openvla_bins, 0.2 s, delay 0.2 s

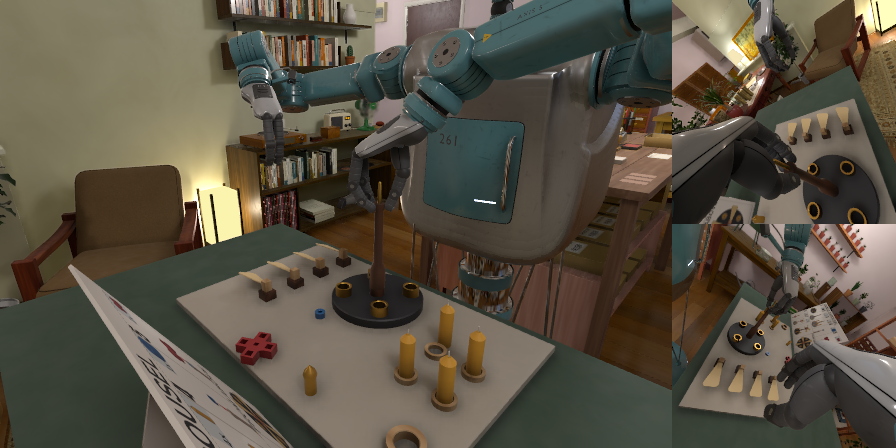R -125 -135 784, 2 93 35, 30 33 -89, 35, tips 15 22 124, 21 72 125, 4 72 125. L 67 -34 620, 1 94 35, 98 6 -20, 12, tips 15 -31 124, 24 -59 127, 6 -58 125. Base. Camera 382, -2 -93 -36

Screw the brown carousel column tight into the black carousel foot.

128 128 128 128 128 128 94 128 128 128 128 128 128 128 128 128 128 128 128 129 179 148 0 128 128 128 128 128 128 128 128 128 128 128 128
